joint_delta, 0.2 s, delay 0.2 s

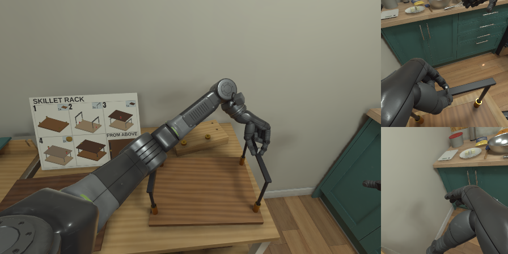R joints 24 12 3 129 14 -90 70, 511 -224 785, 57 58 -58, 71 -70 0, 96, tips 15 -12 123, 21 106 124, 4 106 125, -13 107 122, -28 104 102. L joints 62 18 -38 63 87 -87 -14, 534 60 705, -43 -30 -85, -57 82 0, 3, tips 15 -34 124, 16 -59 126, 7 -45 62, -10 -43 56, -22 -42 51. Torso joints 371. Base. Head 30 38. Camera 70 42 1135, 68 39 -62, 49 -87 0

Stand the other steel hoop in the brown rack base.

R502500500500500498500500 L486504483491507523479497t503479492i504523491m500500500r501500500l500500500 T499 B500500500
